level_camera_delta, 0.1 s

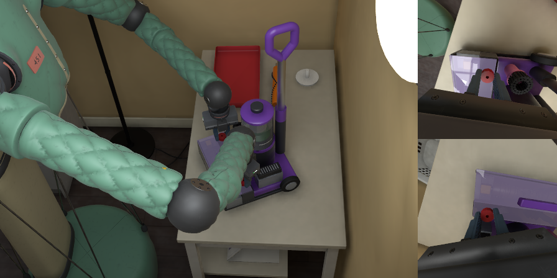R -20 1562 1059, 0 100 0, -66 0 75, 26. L -87 1563 1247, 0 100 0, 98 0 20, 26. Base. Camera 1652, -7 78 62, 100 8 0

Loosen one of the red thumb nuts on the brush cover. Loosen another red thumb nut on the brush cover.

R500500501500500500515 L500500500500500500510 B500500500
